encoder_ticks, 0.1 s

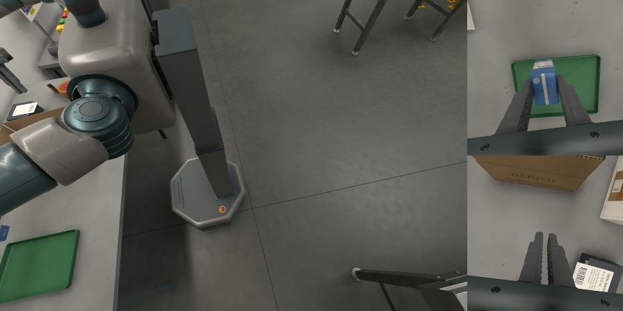R joints 94 52 -99 81 -72 78 -70, 667 -363 248, -3 26 -96, 99 10 0, 8. L joints 106 39 -119 92 -78 71 -40, 659 266 238, 0 0 -100, -100 -2 0, 38. Torso joints 806. Base. Camera -153 550 840, -7 -48 -88, -97 24 -5
3114,2643,917,2967,1225,2940,1250,8,3251,2486,696,3093,1159,2854,1589,38,806,0,0,2048

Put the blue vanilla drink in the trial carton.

3114,2644,917,2967,1224,2940,1250,9,3284,2443,721,3161,1179,2872,1709,33,806,0,0,2048
